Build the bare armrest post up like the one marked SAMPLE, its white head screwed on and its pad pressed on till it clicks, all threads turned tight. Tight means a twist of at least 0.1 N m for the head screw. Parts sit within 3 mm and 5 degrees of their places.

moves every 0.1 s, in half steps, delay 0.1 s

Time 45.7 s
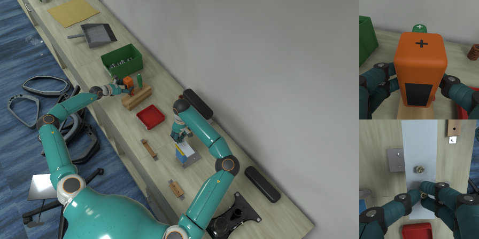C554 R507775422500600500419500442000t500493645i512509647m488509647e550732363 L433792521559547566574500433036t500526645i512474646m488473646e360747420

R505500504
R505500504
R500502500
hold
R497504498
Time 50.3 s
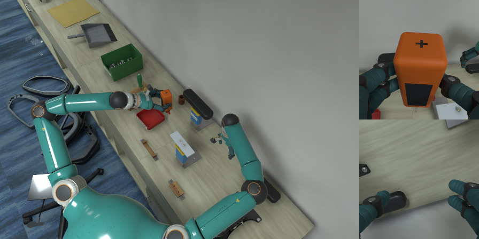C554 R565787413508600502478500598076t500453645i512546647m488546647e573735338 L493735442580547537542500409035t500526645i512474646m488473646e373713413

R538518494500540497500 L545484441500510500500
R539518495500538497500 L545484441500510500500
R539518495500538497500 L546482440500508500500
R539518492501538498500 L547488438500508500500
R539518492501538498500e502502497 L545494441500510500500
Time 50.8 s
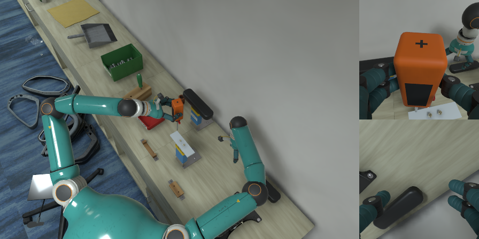C554 R576792411510599498514501599076t500453645i512546647m488546647e574738338 L505731426582547531535501406035t500526645i512474646m488473646e384709414

R540518493500538497500 L531510456500508500500e533506510
R538516496500538497500 L518518473
R539520495500538497500 L507518490
R539518495500538497500
R539518492500540497500
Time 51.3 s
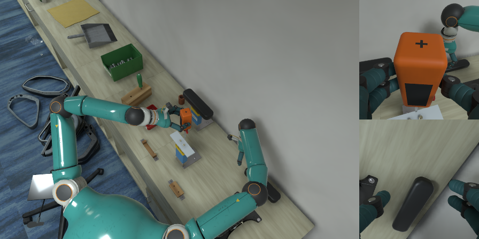C554 R587797409510599494548501588076t500453645i512546647m488546647e574740339 L511734418584547528531501405035t500526645i512474646m488473646e389710415

R538520494500540497500
R539524495500538497500
R539528495498536499500
R532536494498530499500
R521536496500522497500
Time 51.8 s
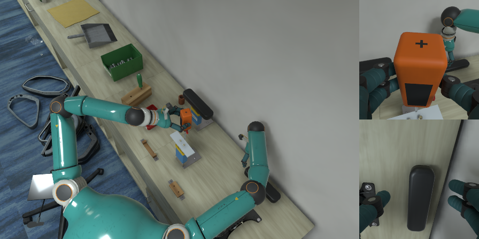C554 R597804408508599489576501565076t500453645i512546647m488546647e573745342 L511734418584547527531501405035t500526645i512474646m488474646e389710415

R510524497
hold
hold
hold
R510508487502500501500 L498504493
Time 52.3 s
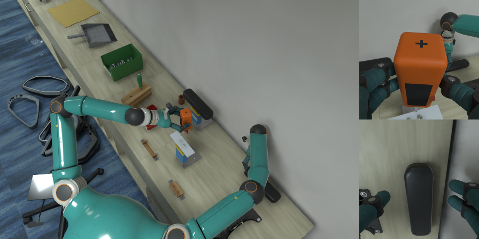C554 R599808407509599488580500560076t500453645i512546647m488546647e573746342 L511734418584547527531501405035t500526645i512474646m488474646e389710415

R521516473e515500474 L495510486
R528524461e519498469 L495512484
R531526456500502500500 L497510485
R532528454 L496508489
R532526454 L497504490
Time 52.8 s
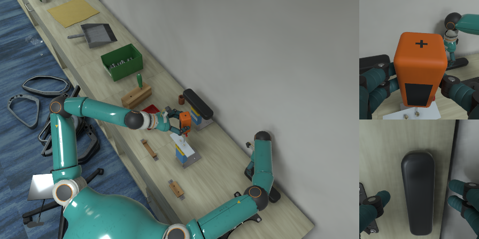C554 R605814399508599489581500559076t500453645i512546647m488546647e578747334 L510737415584547528531500405035t500526645i512474646m488473646e389711415

R532528454
R530528457
R521530469
R511530483
R506530492
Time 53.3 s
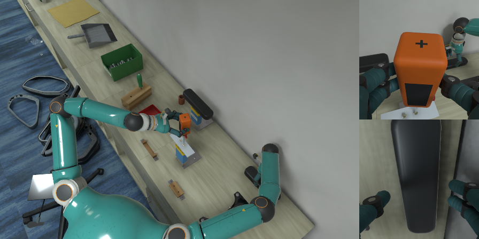C554 R612821389508599489581500559076t500453645i512546647m488546647e581750327 L510737414584547528531501405035t500526645i512474646m488474646e389711415

R504528495
R502524497
R501516498502500501500
R500510500
hold
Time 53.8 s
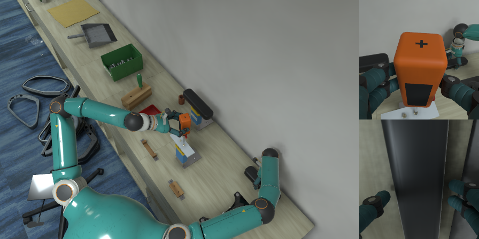C554 R613827388508599489581500559076t500453645i512546647m488546647e581752327 L510737414584547528531501405035t500526645i512474646m488474646e389711415

hold
hold
L500502500
L498506499
L498510499500502500500
L499510502
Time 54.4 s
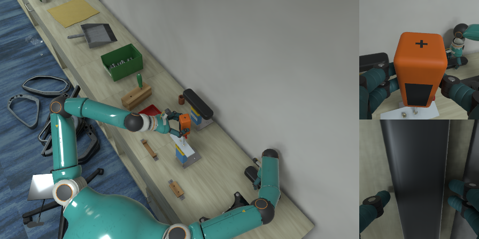C554 R613828388508599489581500559076t500453645i512546647m488546647e581752327 L510739414584547527531500405035t500526645i512474646m488474646e388711416

L500510500
L498510499
L498512499
L500514500
R500500500 L503514502
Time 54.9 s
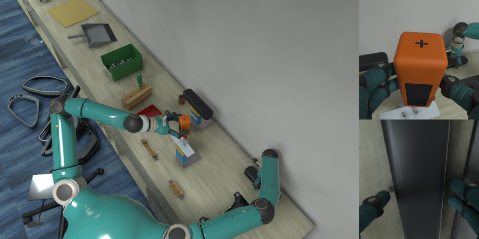C554 R613828388508599489581500559076t500453645i512546647m488546647e581752327 L510740414584546527530501405035t500526644i512474646m488473646e388712416

Lt500469487i500527490
L503514502498502503500
L499512502
hold
L499512502499500502500
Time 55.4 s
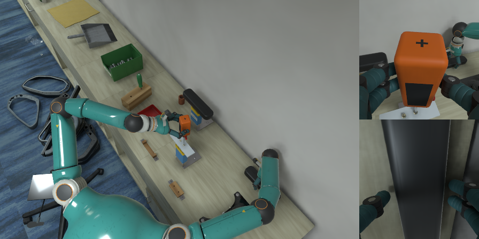C554 R613828388508599489581500559076t500453645i512546647m488546647e581752327 L510740414585547526529501404035t500526645i512474646m488474646e388713417

L500512500
hold
L499512502
L497512500
hold
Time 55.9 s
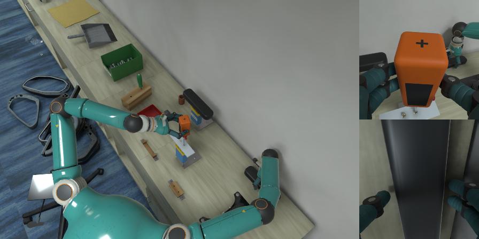C554 R613828388508599489581500559076t500453645i512546647m488546647e581752327 L510740413585546526529501404035t500526645i512474646m488474646e388713417

L500512503498502503500
hold
L502512504
L502512501499500502500
L502512501
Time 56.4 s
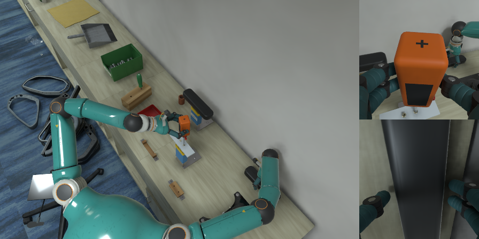C554 R613828388508599489581500559076t500453645i512546647m488546647e581752327 L510740414585546525528501404035t500526645i512474646m488474646e388713417

hold
hold
hold
hold
L500512503499502502500
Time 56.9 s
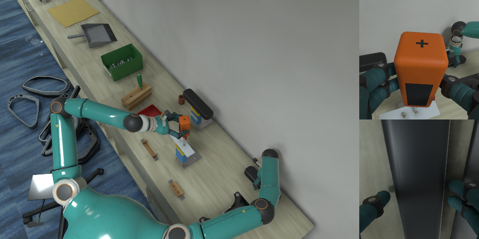C554 R613828388508599489581500559076t500453645i512546647m488546647e581752327 L510741414585546525528501404035t500526645i512474646m488474646e388713417

hold
hold
hold
hold
hold
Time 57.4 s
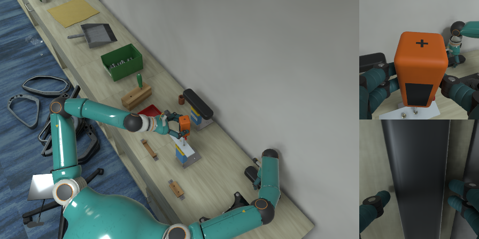C554 R613828388508599489581500559076t500453645i512546647m488546647e581752327 L510741414585546524527501404035t500526645i512474646m488474646e387714417

L500512503
hold
L499512502498502503500
hold
L500512503
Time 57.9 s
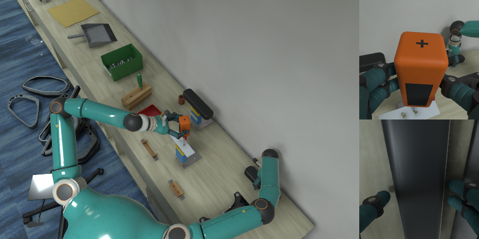C554 R613827388508599489581500559076t500453645i512546647m488546647e581752327 L510741414585547523526501403035t500526645i512474646m488474646e387714417

L502512501499500502500
hold
hold
L500514503
hold
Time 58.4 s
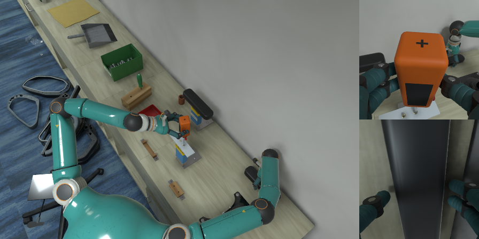C554 R613827388508599489581500559076t500453645i512546647m488546647e581752327 L510741414586546523525501403035t500526645i512474646m488474646e387714417

hold
hold
L499512502498502503500
hold
L500512503
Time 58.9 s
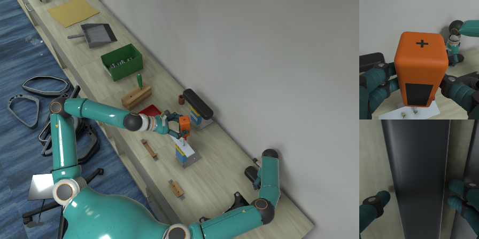C554 R613828388508599489581500559076t500453645i512546647m488546647e581752327 L510741414586547522524501403035t500526645i512474646m488474646e387714417

L502514501499500502500
hold
hold
L500512503
hold
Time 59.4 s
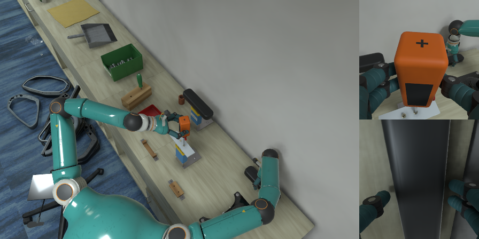C554 R613827388508599489581500559076t500453645i512546647m488546647e581752327 L510741414586546522524501403035t500526645i512474646m488474646e387714417

hold
L500512500499502502500
hold
hold
L500512503
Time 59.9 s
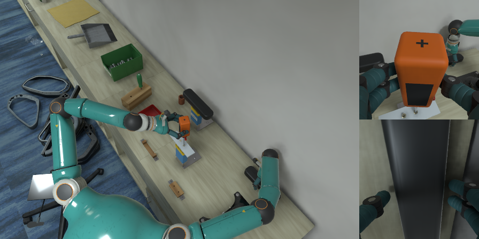C554 R613827388508599489581500559076t500453645i512546647m488546647e581752327 L510741414586546521524501403035t500526645i512474646m488474646e387714417

hold
hold
hold
hold
L501500498500502500500t500467486i500525492
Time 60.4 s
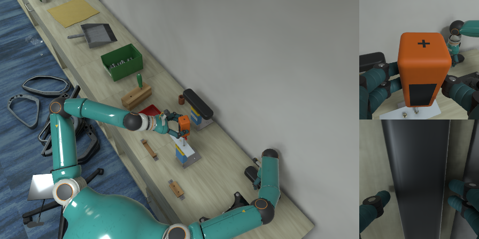C554 R613827388508599489581500559076t500453645i512546647m488546647e581752327 L509741415586546523526500403036t500528646i512475645m488476645e387715417

Li500524492m500523492
hold
L501500498
hold
Rt500509500i500492500m500492500 L501500498502496501500
Rt500512500i500488500m500488500 L501500496502482501500t500466484
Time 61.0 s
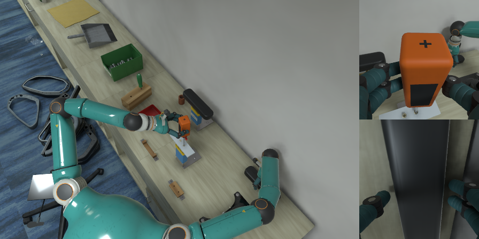C554 R613827388508599489581500559074t500454645i512545647m488545647e581752327 L510741414585546524528499404036t500528646i512475645m488476645e387714417

Rt500512500i500488500m500488500 L501494496502480501500
Rt500503500i500498500m500498500 L501486498
Rt500513497i500490498m500490498 L498480503
Rt500527493i500480496m500480496 L494478508
Rt500535488i500473493m500473493 L489482514500502500500
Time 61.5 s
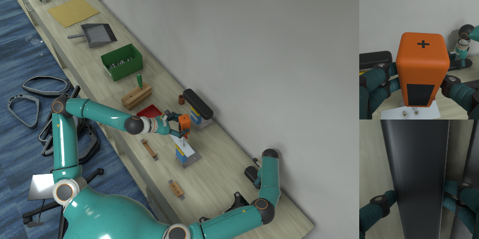C554 R613828388508599489581500559055t500465645i512536646m488536646e581752327 L509738415582547532536500407035t500527645i512474646m488474646e389712416

L483492522502508501500
Rt500535487i500471492m500472492 L483500525502510501500
L486500522502508501500
L492498511502506501500t500468486m500526491e485500496
Rm500472493 L496498505
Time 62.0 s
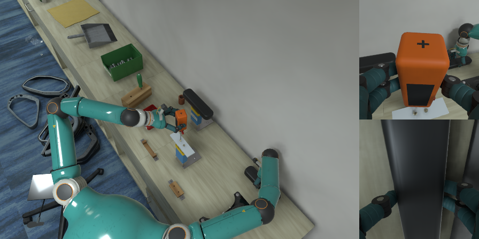C554 R613828388508599489581500559053t500466645i512536646m488535646e581752327 L506737420584547527530502405035t500527645i512474646m488474646e383714416

hold
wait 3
L498500499
L498502499
hold
hold
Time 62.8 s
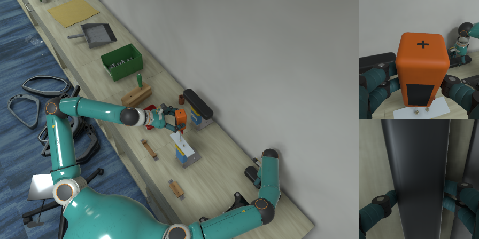C554 R613828388508599489581500559053t500466645i512536646m488535646e581752327 L506738420584547527530502405035t500527645i512474646m488474646e383714416

hold
L500500497
L498506496
L498510496
L498510499500502500500
L500510500
L500512500
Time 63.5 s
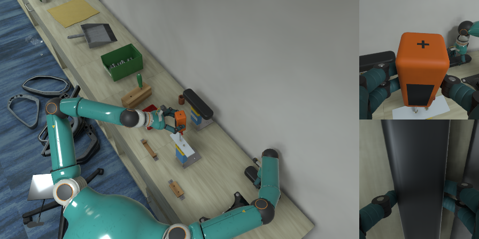C554 R613828388508599489581500559053t500466645i512536646m488535646e581752327 L505740419584547526529502404035t500527645i512474646m488474646e383715417

L500514500
L500514500499500502500
L502514501
L503514502498500503500
hold
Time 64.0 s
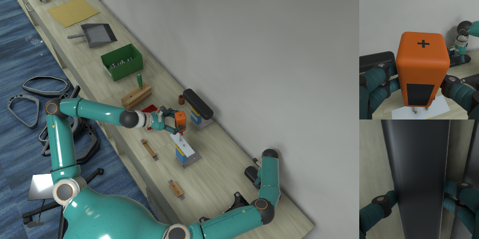C554 R613828388508599489581500559053t500466645i512536646m488535646e581752327 L506740419585546526529502404035t500527645i512474646m488474646e383715417

hold
L499514502
hold
L497512500499502502500
hold
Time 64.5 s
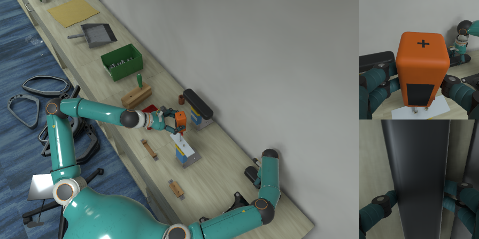C554 R613828388508599489581500559053t500466645i512536646m488535646e581752327 L506740419585546526528502404035t500527645i512474646m488474646e382715417

L499512502
L499512502498500503500
hold
L500512503
hold
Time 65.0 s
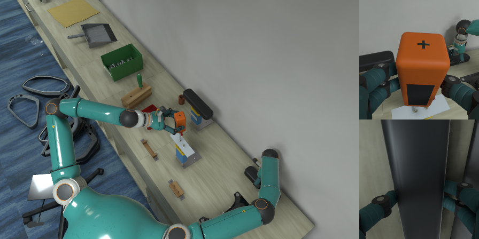C554 R613828388508599489581500559053t500466645i512536646m488535646e581752327 L505740419585547525527502404035t500527645i512474646m488474646e382716417

L503512502
L502514501499502502500
L502512501
L500512503
hold
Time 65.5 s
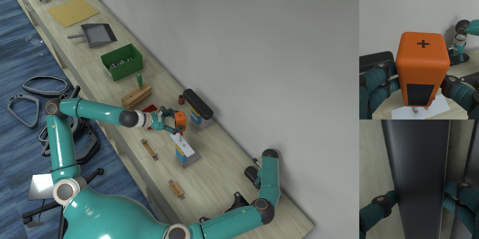C554 R613828388508599489581500559053t500466645i512536646m488535646e581752327 L505741419585546524526502404035t500527645i512474646m488474646e382716417

hold
hold
hold
L500514500
L500512500498502503500
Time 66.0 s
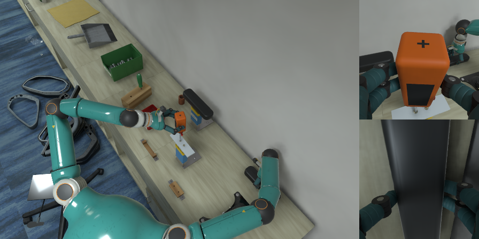C554 R613828388508599489581500559053t500466645i512536646m488535646e581752327 L505741419585546524526502404035t500527645i512474646m488474646e382716417

hold
L500512503
L502514501499500502500
hold
hold
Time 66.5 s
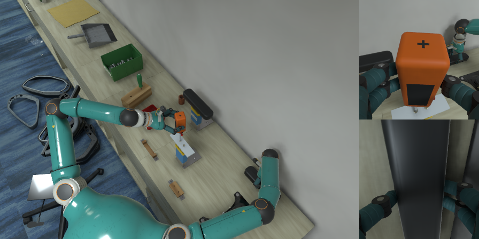C554 R613828388508599489581500559053t500466645i512536646m488535646e581752327 L505741419585546523525502403035t500527645i512474646m488474646e382716417

hold
hold
L500512503498502503500
hold
L500514503
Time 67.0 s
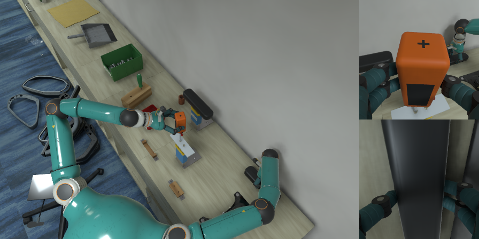C554 R613828388508599489581500559053t500466645i512536646m488535646e581752327 L505741419586547522525502403035t500527645i512474646m488474646e382716417

L500514500
hold
hold
hold
L502512501499502502500
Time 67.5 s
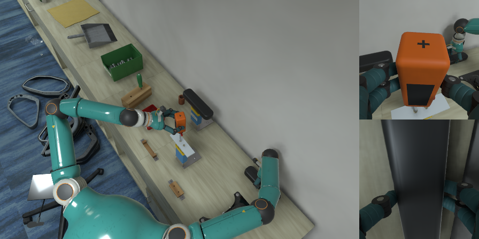C554 R613828388508599489581500559053t500466645i512536646m488535646e581752327 L505741419586547522524502403035t500527645i512474646m488474646e382716417

hold
L500514503
hold
hold
hold
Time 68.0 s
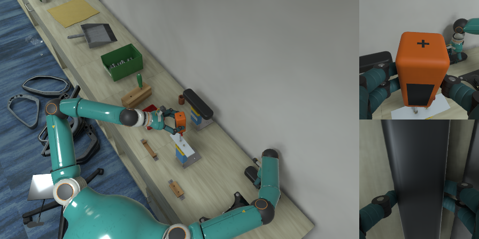C554 R613828388508599489581500559053t500466645i512536646m488535646e581752327 L505741419586546522524502403035t500527645i512474646m488474646e381717418

hold
hold
L502512497500504503500
L504514495
L500500500500500500500
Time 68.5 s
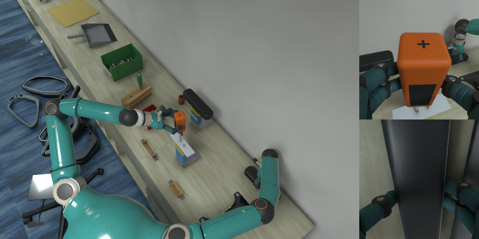C554 R613828388508599489581500559053t500466645i512536646m488535646e581752327 L505741420586546523525501403036t500527645i512474645m488475645e381717418

Lt500466485i500524493m500524492
hold
hold
hold
R497476500500496500500 L501500498502500501500
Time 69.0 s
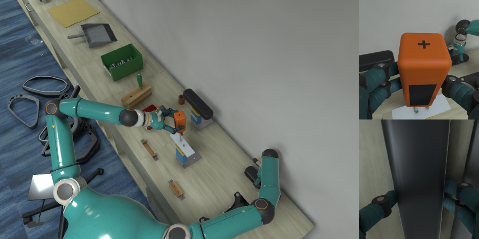C554 R613828388508599489581500559053t500466645i512536646m488535646e581752327 L505741420585546524526501404036t500528645i512475645m488475645e381717417

R489454502500492500500 L501498498502496501500
R472450504500480500500 L501498498500494500500
R455460506500468500500 L501496498500494500500
R450466507500462500500 L500486500500496500500
R450468507499462502500 L498474499
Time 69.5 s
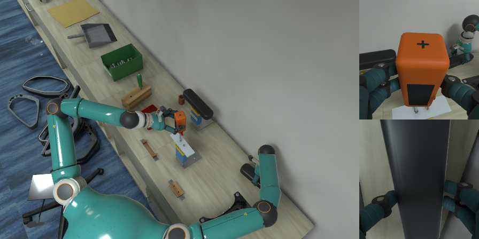C554 R605817389511599492566499575053t500466645i512536646m488535646e582747322 L505741420584547528532500405036t500527645i512474646m488474646e383716417

R448470506499462502500 L498458499503500500500i500525492m500526490
R447468507500462500500 L496462502
R448468506500462500500 L490466513500498500500
R448470506499462502500e498482493 L482472527500496500500
R450470507499462502500e497482498 L471490541500494500500
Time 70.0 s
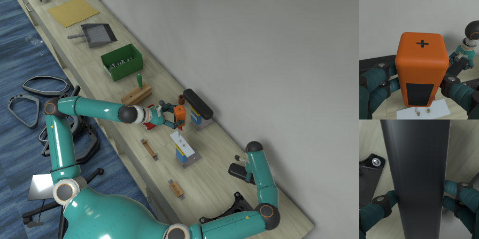C554 R591809391513599495535500594053t500466645i512536646m488535646e582742319 L503732423583547530533501406036t500527645i512474646m488474646e381713415

R450470507499462502500e497484498 L463510552500492500500
R450470507500462500500 L458522558500492500500
R448468506500462500500 L459524557500492500500e462518496
R450468507499462502500 L461524558500490500500e465516496
R450468507499462502500 L460522555500490500500e467518497
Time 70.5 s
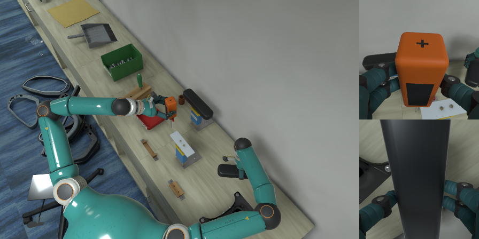C554 R577800393514599500500500600053t500466645i512536646m488535646e581739319 L493736438581547536540501409036t500527645i512474646m488474646e372718415

R450468507500462500500 L458524558500492500500e468522499
R450468507500462500500 L460526560500492500500e470520497
R448470508500462500500 L461524558500492500500e472518497
R448470508499462502500 L459524557500492500500e475518496
R450468507499462502500 L459522557500490500500e475518496
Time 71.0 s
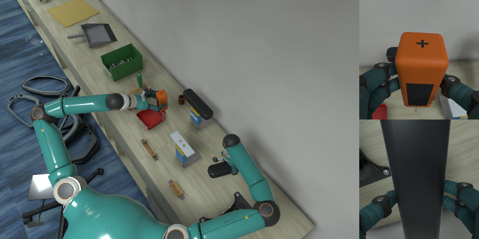C554 R564792395513599505465500594053t500466645i512536646m488535646e580735321 L482743453578547542547501412036t500527645i512474646m488474646e364724414

R451468505500462500500 L459524557500490500500e480518497
R450466507502462501500 L459522557500492500500e481514495
R450468507499462502500 L459524557500492500500
R451468508500462500500 L459524557500492500500
R451468508500462500500 L459524557500492500500
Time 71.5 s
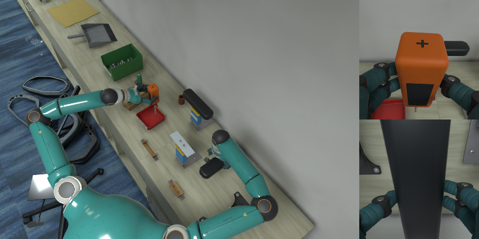C554 R550784397511599509434500575053t500466645i512536646m488535646e578733325 L471750469574547548554501416036t500527645i512474646m488474646e359728414

R450470507500462500500 L459524557500490500500
R450468507500462500500 L461524558502490501500
R451468508499462502500 L461524558502492501500
R451468508499462502500 L459522557500492500500
R451472508500462500500e484482521 L459522557500490500500
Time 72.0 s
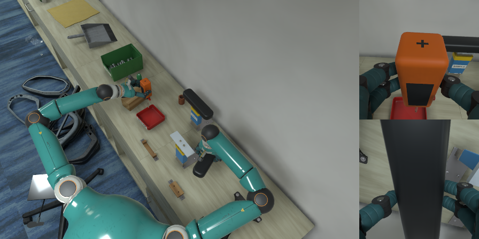C554 R537775399506599511412500547053t500466645i512536646m488535646e575730331 L461757485570547554560501420035t500527645i512474646m488474646e357732414

R451474508502462501500 L459524557500490500500
R451476508502462501500 L460524555500492500500
R452478511500462500500 L459524557500492500500e504508505
R453480512500462500500 L459522557500492500500e507508508
R452484511500462500500 L459522557500492500500e508510509
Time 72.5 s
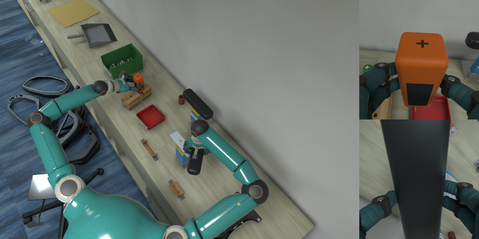C554 R524769401502599514401500513053t500466645i512536646m488535646e570727338 L450763501566547559566501425035t500527645i512474646m488474646e357735415

R452488511500462500500 L460524555500490500500
R453490512500462500500 L459524557500490500500
R453492512502462501500 L461522558500492500500
R453498512500462500500 L460522555500492500500
R453502515500462500500 L468518546500492500500
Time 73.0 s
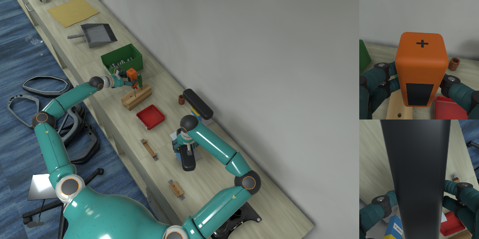C554 R511767405497599514403500478053t500466645i512536646m488535646e564727346 L439770516561547563572500430035t500527645i512474646m488474646e360740418

R455506516500462500500e477502530 L475512533502494501500
R455512516502462501500e478504529 L487508517
R456516514502464501500e477508530 L495500506
R465518513500470500500
R474514511500478500500
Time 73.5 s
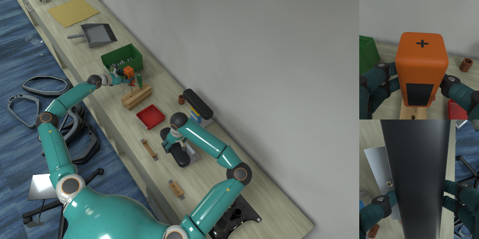C554 R499771409493599512415500447053t500466645i512536646m488535646e558729354 L436772521560547565573501432035t500527645i512474646m488474646e362742420

R485508506500488500500
R494502501
hold
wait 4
L498496499
hold
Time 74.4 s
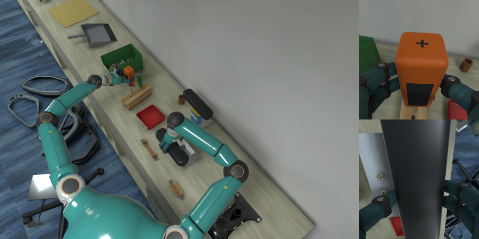C554 R497772410493599511418500443053t500466645i512536646m488535646e557730356 L436772521560547565573501432035t500527645i512474646m488474646e361742420

hold
hold
R511498508 L497500498
R531498521 L490504497
R545498530502500501500 L485508496
